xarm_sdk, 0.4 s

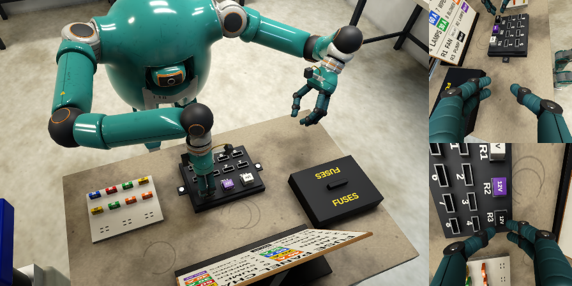R 543 -26 82, 11 0 -99, 99 -1 11, 17, tips 0 -17 144, 12 17 146, -12 18 146. L 466 303 152, 28 -56 -78, -96 -10 -27, 32, tips 0 25 145, 12 -24 147, -12 -24 147. Base. Camera 948 -156 814, -57 23 -79, 35 94 1
right.set_servo_cartesian([543.1, -25.7, 82.3, 173.6, -0.1, 89.2])
right.set_gripper_position(117)
right.move_thumb(0.0, -16.8, 143.9)
right.move_index(11.5, 17.2, 145.9)
right.move_middle(-11.5, 18.0, 145.6)
left.set_servo_cartesian([466.1, 303.2, 152.2, -161.2, -34.2, -94.8])
left.set_gripper_position(216)
left.move_thumb(0.0, 25.3, 145.2)
left.move_index(11.5, -23.9, 146.6)
left.move_middle(-11.5, -23.9, 146.6)
base.move(0.0, 0.0, 0.0)

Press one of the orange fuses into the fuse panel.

right.set_servo_cartesian([510.6, -117.8, 86.4, 173.7, -0.1, 89.1])
right.set_gripper_position(127)
right.move_thumb(0.0, -18.5, 145.7)
right.move_index(11.5, 17.9, 146.9)
right.move_middle(-11.5, 17.9, 146.6)
left.set_servo_cartesian([465.9, 302.9, 152.3, -161.2, -34.1, -94.8])
left.set_gripper_position(219)
left.move_thumb(0.0, 25.3, 145.7)
left.move_index(11.5, -24.4, 146.1)
left.move_middle(-11.5, -24.4, 146.1)
base.move(0.0, 0.1, 0.0)
